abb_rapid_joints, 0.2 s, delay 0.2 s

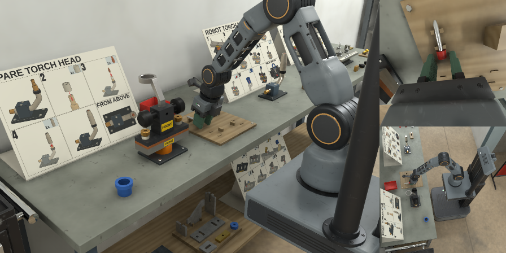R joints 4 28 114 4 21 -7, 526 -32 30, 29 0 -96, -1 -100 0, 30. Torso joints 482. Base. Camera -271 879 616, 61 -65 -45, -73 -69 1
MoveAbsJ [4.5,28.0,114.4,3.6,20.7,-7.3], vmax, fine, tool0;
g_MoveTo 29.7;
Set_torso [481.7];
Set_base [0.0,0.0,0.0];

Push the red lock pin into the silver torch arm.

MoveAbsJ [4.5,28.0,114.5,3.7,20.6,-7.4], vmax, fine, tool0;
g_MoveTo 0.0;
